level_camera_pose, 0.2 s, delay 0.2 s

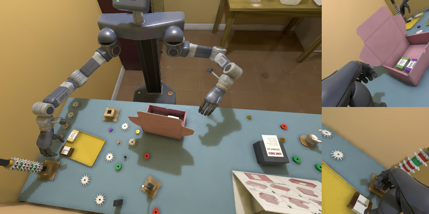R -613 779 198, -2 99 -10, -20 -11 -97, 59, tips 15 10 125, 21 84 125, 4 84 125, -13 84 122, -28 86 109. L 206 729 396, -21 95 -23, 63 31 71, 62, tips 15 -8 124, 21 -85 126, 4 -85 125, -13 -85 122, -28 -88 109. Base. Camera 1641, -5 87 49, 100 6 0
R347695300498599490480489403059t500500500i500500500m500500500r500500500l500500500 L551682349479595477563531571062t500500500i500500500m500500500r500500500l500500500 B500500500

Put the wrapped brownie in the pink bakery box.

R347703299498599490478490403060m500501500r500501500l500501501 L551682349479595476563531571062
